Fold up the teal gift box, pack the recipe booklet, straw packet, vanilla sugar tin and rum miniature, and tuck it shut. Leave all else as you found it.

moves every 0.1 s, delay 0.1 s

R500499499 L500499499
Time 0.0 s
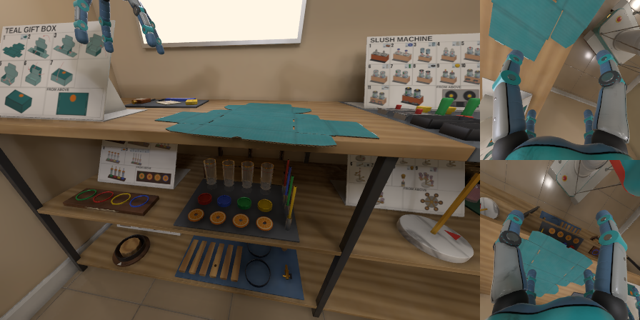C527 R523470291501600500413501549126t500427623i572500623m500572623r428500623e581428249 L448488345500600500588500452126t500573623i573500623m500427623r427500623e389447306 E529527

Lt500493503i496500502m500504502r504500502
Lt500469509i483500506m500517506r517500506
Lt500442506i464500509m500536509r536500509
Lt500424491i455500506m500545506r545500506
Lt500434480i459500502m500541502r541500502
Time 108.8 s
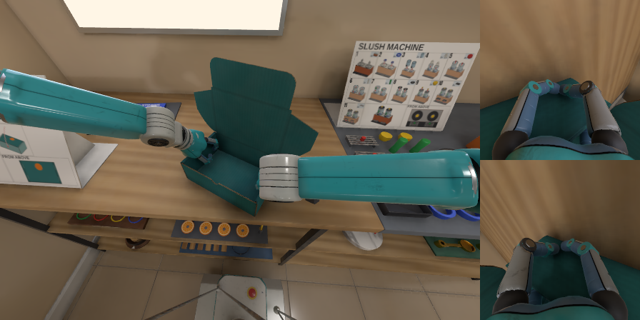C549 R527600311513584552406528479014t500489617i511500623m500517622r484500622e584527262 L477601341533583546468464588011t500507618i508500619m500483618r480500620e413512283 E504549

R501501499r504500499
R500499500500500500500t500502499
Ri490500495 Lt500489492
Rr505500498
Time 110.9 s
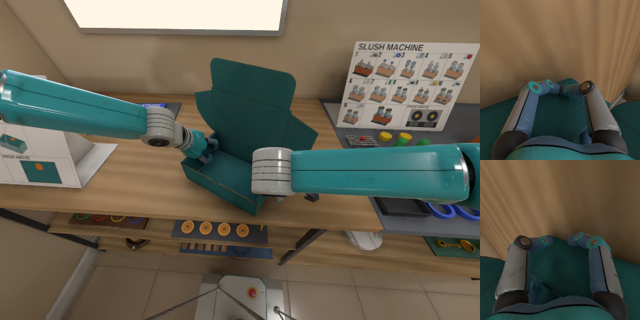C549 R527598309519585549407531481036t500476623i525500623m500525623r475500623e582527263 L477601341533583546468464588011t500507618i508500619m500482618r480500620e413512283 E504549

hold
R500499500 L500499500500500500500
hold
Li484500489
hold
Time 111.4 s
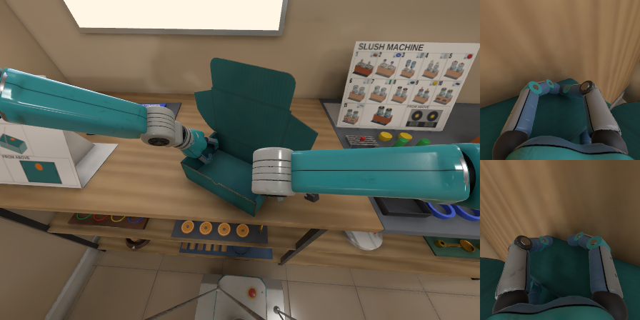C549 R527598310519585548407531481036t500476623i525500623m500525623r475500623e582527263 L477601341533583546468465588011t500507618i508500619m500482618r480500620e413512283 E504549

hold
Rt500495500i504500500m500504500r496500500 Lt500496494i490500491m500522481r497500500
Lt500510499i505500497m500514489r487500502
Ri504500500m500504500r496500500 Lt500515501i511500498m500510492r483500502
Lt500520503i515500500m500506496r486500502
Lt500517504i516500502m500500501r495500501
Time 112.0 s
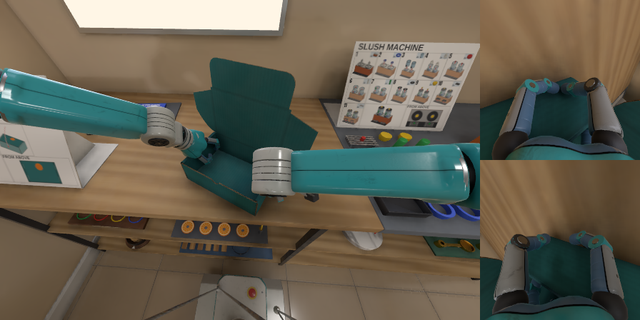C549 R527598310519585549407531481044t500471623i529500623m500528623r471500623e582527263 L477601341533583545468465588019t500518618i515500617m500486614r468500622e413512284 E504549

Lt500510504i514500504m500494504r502500501
R499497498 Lt500505503i510500504m500489505
R498489494 L500499499i505500504m500486506r503500500
R497483491 L500497497m500485505
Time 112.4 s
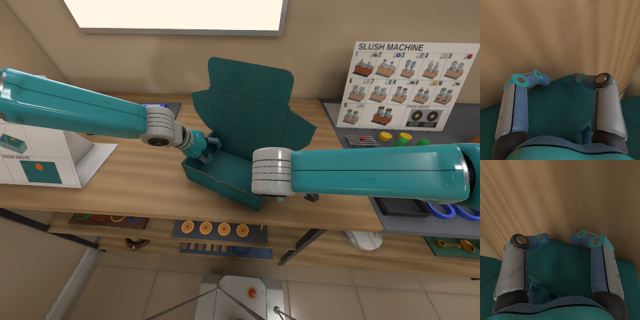C549 R526597309519585548407531481045t500471623i529500623m500529623r471500623e582527263 L477601341533583546468464588039t500531622i530500621m500479618r467500623e413512283 E504549

R496480489 L497491493
R495477487 L495485490m500496502
R493469483 L493481489
R495463480499500500500 L492478487
